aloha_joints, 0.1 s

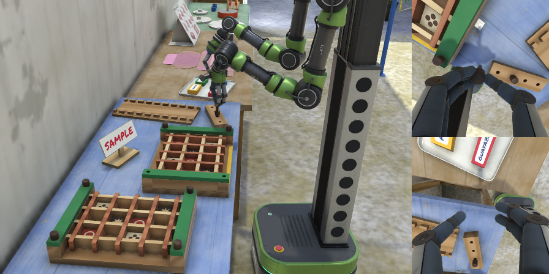R joints 32 -4 119 25 -83 143, 438 -391 150, -1 0 -100, -99 -15 0, 48, tips 0 -33 145, 12 32 147, -12 32 147. L joints -19 1 117 28 -89 138, 454 41 166, 0 1 -100, 38 -92 -1, 12, tips 0 13 143, 12 -16 146, -12 -15 146. Torso joints 720. Base. Camera 565 1769 914, -3 -88 -47, -100 3 1
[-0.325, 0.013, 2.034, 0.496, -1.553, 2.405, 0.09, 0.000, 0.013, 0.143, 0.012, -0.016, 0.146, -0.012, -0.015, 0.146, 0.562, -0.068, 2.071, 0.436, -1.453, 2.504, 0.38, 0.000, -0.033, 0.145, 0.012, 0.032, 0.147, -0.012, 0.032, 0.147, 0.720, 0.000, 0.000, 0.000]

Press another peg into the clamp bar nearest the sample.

[-0.132, -0.035, 2.099, 0.526, -1.620, 2.335, 0.00, 0.000, -0.014, 0.128, 0.012, 0.008, 0.134, -0.012, 0.010, 0.134, 0.561, -0.068, 2.071, 0.435, -1.452, 2.504, 0.38, 0.000, -0.032, 0.146, 0.012, 0.033, 0.147, -0.012, 0.031, 0.147, 0.720, 0.000, 0.000, 0.000]
